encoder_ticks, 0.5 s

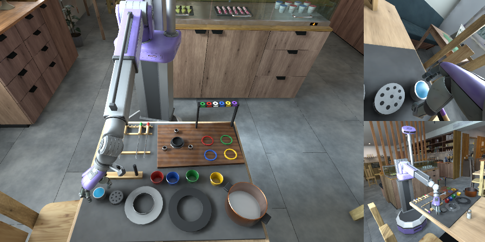R joints -11 73 254 -35 -54 68, 836 71 44, 0 0 -100, 76 -65 0, 66, tips 15 7 122, 24 88 123, 7 88 123, -8 31 78, -18 32 70. Torso joints 697. Base. Camera 1129 448 841, -68 -11 -72, -19 98 3
1926,2881,254,1645,1438,2817,66,15,7,122,24,88,123,7,88,123,-8,31,78,-18,32,70,697,0,0,2048

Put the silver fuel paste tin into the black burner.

1926,2881,254,1645,1439,2817,53,15,12,122,24,79,123,7,80,123,-9,31,77,-18,33,70,697,0,0,2048
